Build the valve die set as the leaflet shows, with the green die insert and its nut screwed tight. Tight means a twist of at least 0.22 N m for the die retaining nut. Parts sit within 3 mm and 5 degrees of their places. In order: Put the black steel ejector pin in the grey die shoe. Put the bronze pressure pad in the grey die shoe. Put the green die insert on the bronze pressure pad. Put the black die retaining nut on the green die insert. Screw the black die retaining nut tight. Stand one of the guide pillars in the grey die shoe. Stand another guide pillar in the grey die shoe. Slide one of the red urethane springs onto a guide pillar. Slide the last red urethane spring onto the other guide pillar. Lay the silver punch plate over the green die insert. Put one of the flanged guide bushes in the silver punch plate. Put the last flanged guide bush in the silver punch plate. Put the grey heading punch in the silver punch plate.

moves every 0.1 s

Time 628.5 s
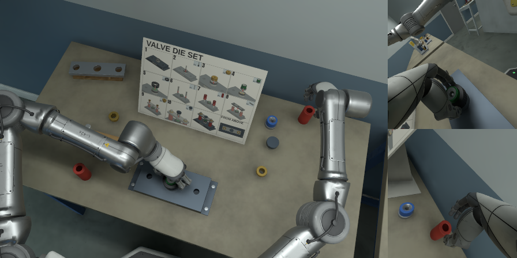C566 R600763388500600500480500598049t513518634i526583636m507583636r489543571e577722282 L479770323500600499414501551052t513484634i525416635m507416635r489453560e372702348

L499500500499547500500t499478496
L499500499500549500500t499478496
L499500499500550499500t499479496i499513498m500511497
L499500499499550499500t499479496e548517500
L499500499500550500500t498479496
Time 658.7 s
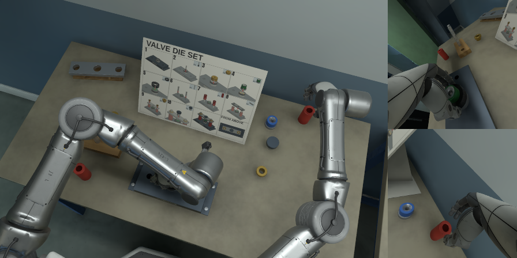C566 R600763388500600500480500598049t513518634i526583636m507583635r489543571e577722282 L479772323499600499599501490054t513485634i524414636m504416636r489453560e427689338

hold
Li500499500m501500500
L499500499t500501500i500499500
Lt499504500i500496500m500497500
Lt499507500i500493500m501494499r500502505
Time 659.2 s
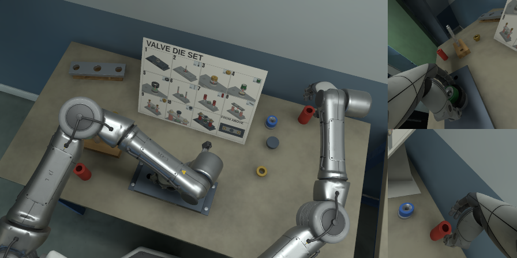C566 R600763388500600500480500598049t513518634i526583636m507583636r489543571e577722282 L479772324500600500599500489060t512488634i524411636m505412636r489453560e427689338

Lt499504500i501495500m502494499r500503507
L499499499t500501500i501498500m502497500r500503507
L499492499i501501500m501500500r500501506
L499478499i501502500e498485496
L496467500500496500500t501497500m500503500r500500503
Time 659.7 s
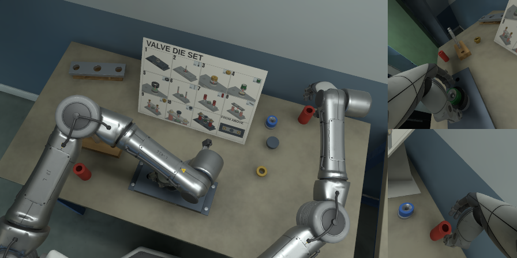C566 R600763388500600500480500598049t513518634i526583636m507583636r489543571e577722282 L479766324500600500599500490065t512490634i526408636m507408635r489456570e427685337

L492463503500490500500t501493500i500505500m500506500
L487466506500484500500t502490500i500508500m500509500
L482474510500481500500t502489500i500511500m500510500
L478481512500481500500t502490500i500511500m500511500e478488503
L476486513500481501500t501491500i500511500m500505500
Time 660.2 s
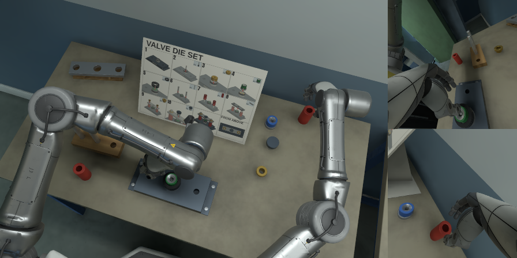C566 R600763388500600500480500598049t513518634i526583636m507583636r489543571e577722282 L470751329500600500598499520038t514476634i526421636m507422635r489457571e416676337

L475488513500481501500t500498500i500505500m500505500
L474491513499480500500t500498500i500504500m500504500
L474492514499481500500m500502500e473497505
L473493515500481500500t501489497i499507498m500505498r500500498e473496503
L473493514500481500500t500499500i500501500m500501500r500500501e472497503
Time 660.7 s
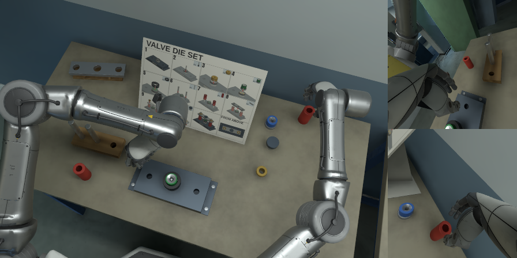C566 R600763388500600500480500598049t513518634i526583636m507583636r489543571e577722282 L457747336500600500584500554024t515469633i525430635m507428634r489456570e400672339

L472495514500481501500t500497500i500502500m500502500r499500500e472500503
L472495515500481500500t500491498i500504499m500505499r500500498e472500502
L472495515500480500500t500502501i500498500m500499500r500500501e471501501
L472495515500480500500r500500501e472501500
L472496515500481500500e473501499
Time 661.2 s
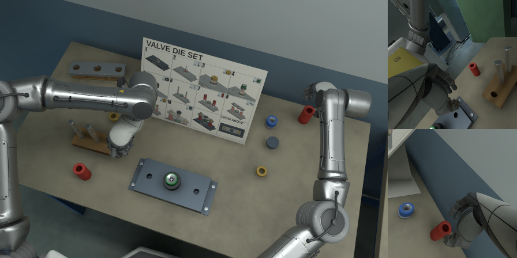C566 R600763388500600500480500598049t513518634i526583636m507583636r489543571e577722282 L442745345500600500558500581027t515470634i525428635m507427635r489457571e383671339

L472495515500481500500e473502499
L472495515500481500500e474502498
L472496514500481500500e475502497
L472496514500481500500e475503496
L472496515500481501500e476503496
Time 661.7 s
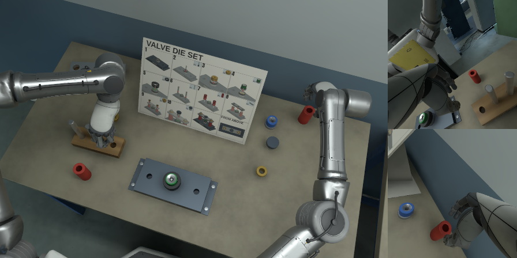C566 R600763388500600500480500598049t513518634i526583636m507583635r489543571e577722282 L429743352500600500529500596029t515472634i525427635m507427635r489457571e367670337

L472496515500481500500e477503495
L472497515500481500500e477503494
L471498515500481500500e478505494
L473501514500482500500e480506495
L477506512500484500500e484507497
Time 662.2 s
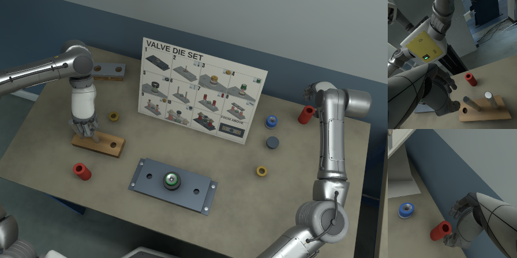C566 R599763388500600500480500598049t513518634i526583636m507583636r489543571e577722282 L413742362500600499491501600029t515472634i525427635m507427635r489457571e353672333

L483507508500489500500
L491505503501495500500
hold
hold
L500499499500500500500
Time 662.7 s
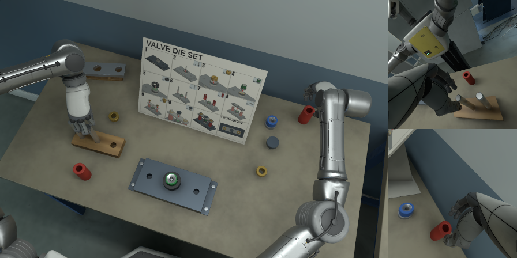C566 R600763388500600500480500598049t513518634i526583636m507583635r489543571e577722282 L410744363500600500483500599029t515472634i525427635m507427635r489457571e349673331

L500499499
L500502498
L500508498
L500515498
L499520498
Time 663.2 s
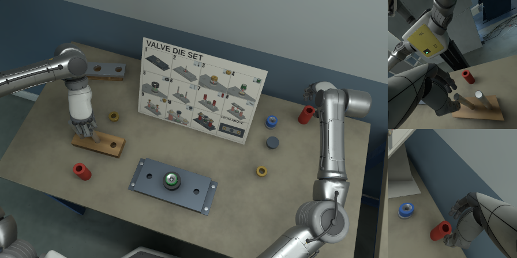C566 R600763388500600500480500598049t513518634i526583636m507583636r489543571e577722282 L410749363500600500483500599029t515472634i525427635m507427635r489457571e349675332

L499519499e505507506
L499515499500500500500
L500508498
L499504498
hold
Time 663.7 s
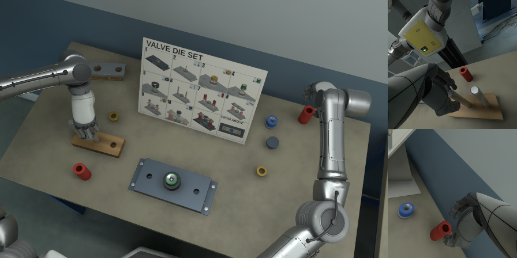C566 R599763388500600500480500598049t513518634i526583636m507583636r489543571e577722282 L410755363500600500483500599029t515472634i525427635m507427635r489457571e350677334

hold
Lt501496500i500502500m500502500
Lt501494500i500504500m500504500
Lt501494500i500504500
Lt501495500i500504500m500504500
Lt501496500i500504500m500504500
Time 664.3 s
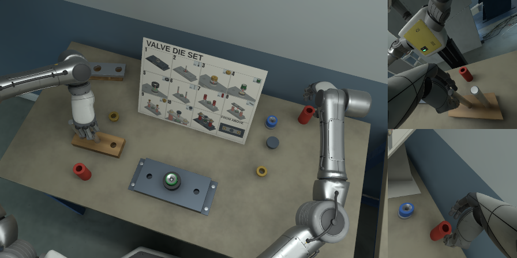C566 R600763388500600500480500598049t513518634i526583636m507583635r489543571e577722282 L410755363500600500483500599017t516465634i525432635m507432635r489457571e349677334

Lt501496500i500504500m500504500
Lt501496500i500505500m500504500
Lt500501500i500499500m500504501
Li500499500m500504501
Lt501495498i499503499m500501499
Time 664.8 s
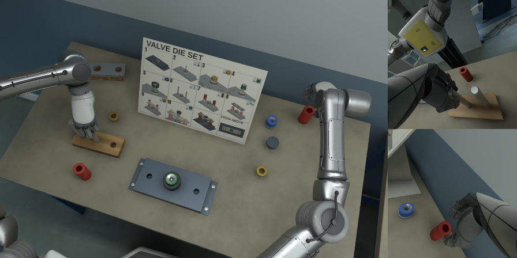C566 R600763388500600500480500598049t513518634i526583636m507583635r489543571e577722282 L410755363500600500483500599014t516466635i526433636m507437636r489457571e349677334

Lt502485496i499508498m500503497r500500498
Lt502484496r500500497
Lt502484496i499509498m500504498r500500497
Lt501485495i498510497m500505498r500500497
L499495499t501485495i498511496r500500497
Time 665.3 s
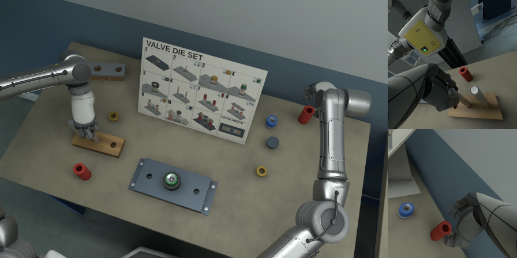C566 R599763388500600500480500598049t513518634i526583636m507583635r489543571e577722282 L410755363500600500483500599010t517461634i526433636m507437634r489456567e349677334

L499487499t501485495i498512496r500500497
L500479499t501484494m500505498r500499497
L500475499t502481493i497513496m499506497r500499497
L499479498t502480492i497514495m499507497r500499497
L499489499t502480492r500499497
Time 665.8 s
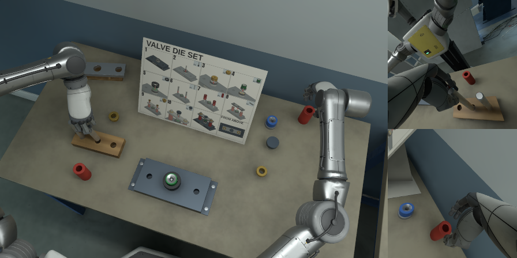C566 R600763388500600500480500598049t513518634i526583636m507583636r489543571e578722281 L410746363500600500483500599008t517461634i527433636m506438634r489455563e348674332

Lt502480493e506498502
Lt502481493i497515495m500505498r500499498
Lt502481493r500499499
Lt502480492r500499499
L499498498t501480493
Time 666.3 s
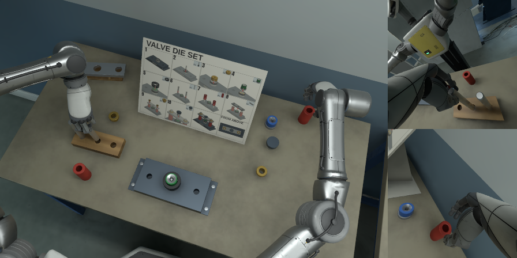C566 R599763388500600500480500598049t513518634i526583636m507583636r489543571e578722282 L410746363500600500483500599008t517460634i527433636m506439634r489454560e349673332

Lt501481493
L500498498t501481492
Lt501481492
Lt501481492i496516494
Lt501481493
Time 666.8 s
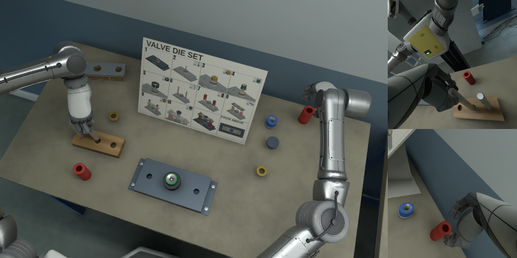C566 R599763388500600500480500598049t513518634i526583636m507583636r489543571e578722282 L411746363500600500483500599008t517461634i527433636m506439634r489454560e349673332

Lt501481493
L500497498500499500500t501481493m501504498
L511490497500495500500t501481493
L526482495500491500500t501481493
L539479493500487499500t501481493
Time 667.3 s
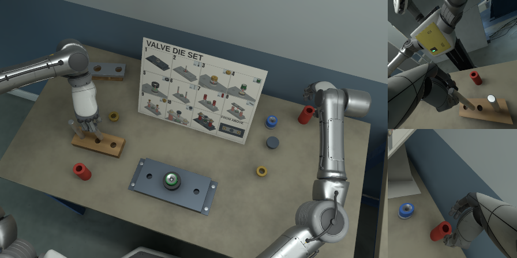C566 R599763388500600500480500598049t513518634i526583636m507583636r489543571e578722282 L418741362500600499474501596008t517461634i526433636m507439634r489454560e351672332

L548481492500485499500t501480493m500504499e517504509
L552483492499484499500t501480493e518513514
L552485491499484498500t501480493e517517515
L551485489499483498500t501481493e515518514
L550486485499483498500t501481493e517514512
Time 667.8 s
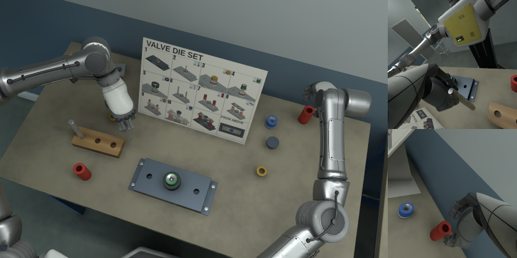C566 R600763388500600500480500598049t513518634i526583636m507583636r489543571e578722282 L446733357501600498446502584008t517461634i526434636m507439634r489454560e360676338

L550487481499483498500t501481493e518507508
L550487477500483498500t501480493e518503506
L548488473500483497500t501481493e518495502
L545490469499483497500t501481493e518486498
L541491465499483498500t501481493e518481495
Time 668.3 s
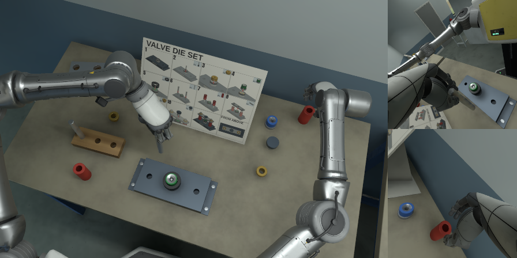C566 R600763388500600500480500598049t513518634i526583636m507583636r489543571e578722281 L470728346503600497425504566009t517461634i526434636m507439634r489454560e369674339

L539492462499483498500t501481493e519478492
L537495460499484498500t501481493e521476490
L535499461499485498500t501481493e523473487
L531507463499486498500t501481493e526473486
L527515467499487498500t501481493e529475485
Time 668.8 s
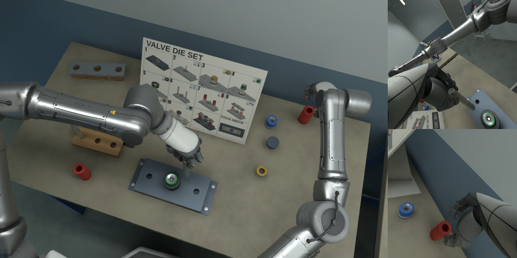C566 R600763388500600500480500598049t513518634i526583636m507583635r489543571e577722282 L492729324505600496408506539009t517461634i526434636m507439634r489454560e382659332

L520524475499490498500t501481493m500503498e529481487
L514530482500493498500t501481493i497517494
L507530490500496499500t501481493
L502526495t501481493
L499519497t501481493
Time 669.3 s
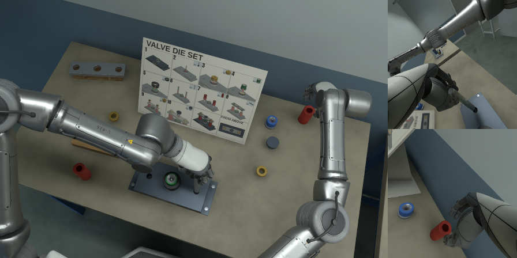C566 R600763388500600500480500598049t513518634i526583636m507583636r489543571e577722282 L498744318506600495405507531008t517461634i527434636m507438634r489454560e395652327

L498512498t501481493
L498505498t501481493
Lt501481493
Lt501481493
Lt501481493m500503499
Lt501481493
Lt501481493i496517493
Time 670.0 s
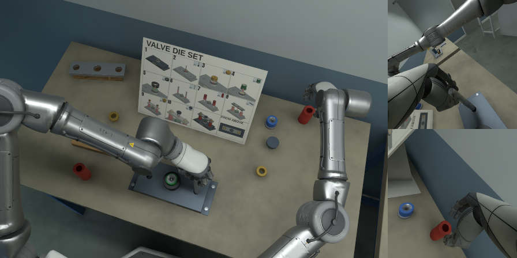C566 R600763388500600500480500598049t513518634i526583636m507583636r489543571e577722282 L498747318506600496405507531008t517461634i527434636m507438634r489454560e397652327

L499499499t501481493
L498501499501500501500t501481493
L498503499t501481493
L499504498t501481493
L499505498t501481493
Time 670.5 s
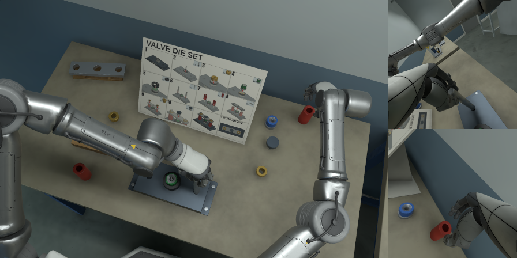C566 R600763388500600500480500598049t513518634i526583636m507583635r489543571e577722282 L498749318505600497405506531008t517461634i527434636m507438634r489454560e398652327

L498504499t501481493
L498502499t501481493
Lt501481493
L499499499t501481493
Lt501481493
Lt501481493
Lt501481493
Lt501481493
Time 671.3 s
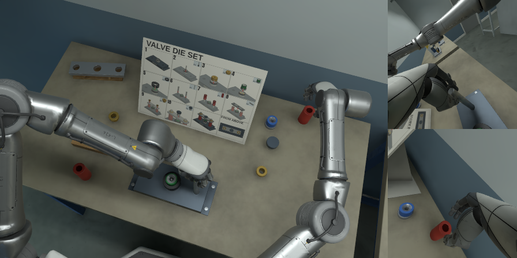C566 R600763388500600500480500598049t513518634i526583636m507583635r489543571e577722282 L498750318505600497405506531008t517461634i527434636m507438634r489454560e399652327

L498505498t501481493
L498512498t501481493
L499512499t501481493m500502499
L499507499t501485495i496514495
Lt500494498i498505498m500501500
